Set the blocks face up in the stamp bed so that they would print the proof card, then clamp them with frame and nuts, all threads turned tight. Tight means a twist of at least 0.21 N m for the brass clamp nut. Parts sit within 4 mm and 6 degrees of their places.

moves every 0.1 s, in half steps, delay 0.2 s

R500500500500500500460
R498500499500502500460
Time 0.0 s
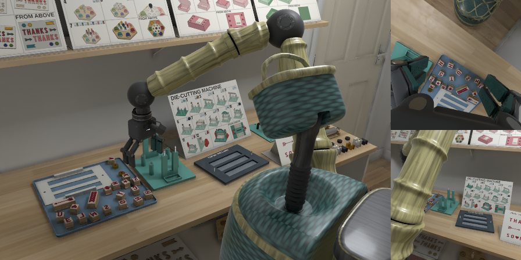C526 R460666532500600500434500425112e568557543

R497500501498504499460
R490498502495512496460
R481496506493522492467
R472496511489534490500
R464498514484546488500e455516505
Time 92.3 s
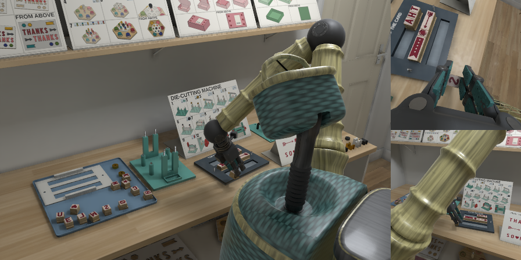C526 R548701578542585532561500421026e604564554

R556498585501498498500e559516502
R552498590e552518503
R549498595503498499500e545518504
R547500596503496499500e537520507
R544500597e529520510
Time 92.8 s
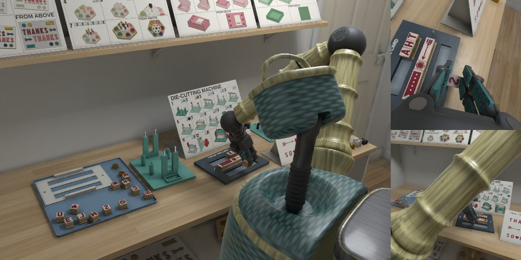C526 R563701600541585533563500422026e622569555

R534504581e519520511
R523506558e510516512
R511508532e502510510
R502506514e497504507
R500504504
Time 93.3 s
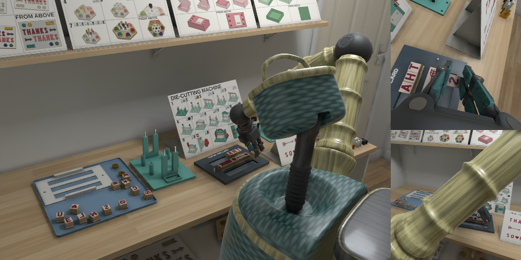C526 R572703621541585534564500423026e630575558

R500502500
hold
hold
hold
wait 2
R498506499505498504500e495492496
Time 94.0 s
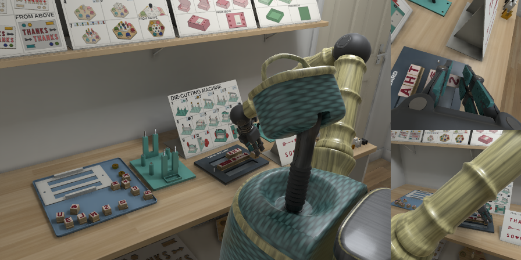C526 R573704622541585534564500423026e629576559

R498514499509498509500e489484490
R500518496514500513500e477476484
R503522495514500513500e469474485
R502522496511500510500e469480491
R502518496506500505500e470486497
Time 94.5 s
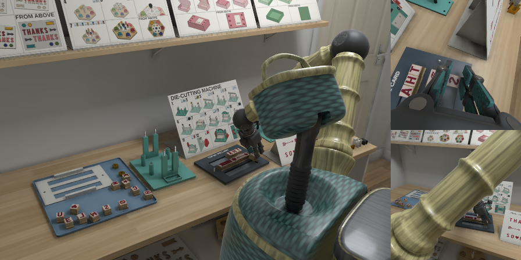C526 R573707622535584541564511424026e626573557

R504512495e474486494
R506506496498500499500e469484491
R502504501493500492500e446484496
R497506505486500487500
R495508506485500486500
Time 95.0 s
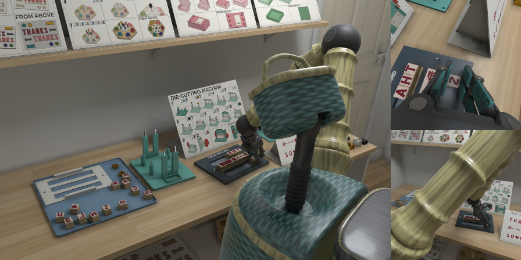C526 R574711621532584544564514424026e618568555

R496506505487500489500
R499502502492500494500
hold
hold
R500502500500500500510
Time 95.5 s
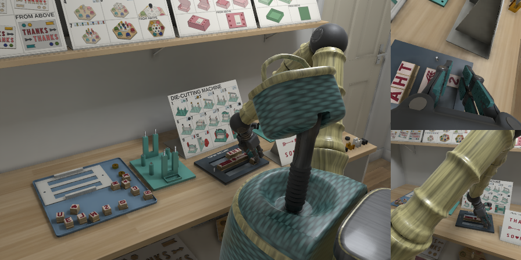C526 R573713622541585534564500424026e609569558

hold
hold
hold
hold
hold
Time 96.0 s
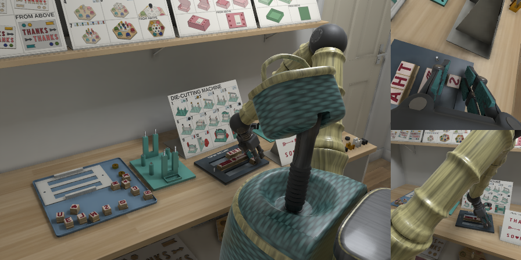C526 R573713623541585534565500424036e608569559

hold
R499488497
R499476497
R495458496
R488448492500496500500
R471458482500492500500e505478476
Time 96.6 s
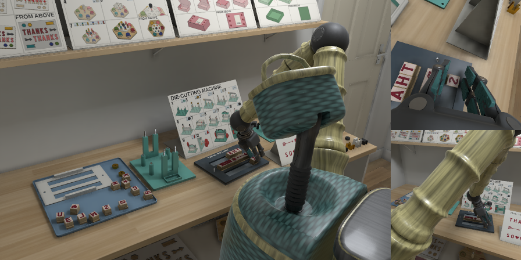C526 R573710622541585534565500424036e609567557

R452476470500488500500e489484486
R431490460500482500500e469486491
R415498450500476500500e457488492
R409500445500474500500e452490494
R408498442500474500500e450490493
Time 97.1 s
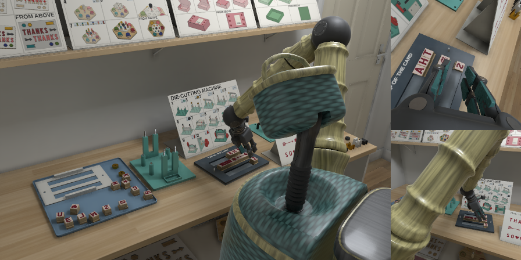C526 R560702615536585539573500432036e607562551

R406500441500474500500e448492493
R404500442499474502500e446492492
R404500442499474502500e445494493
R405500440499474502500e444494493
R406500441499474502500e443496490
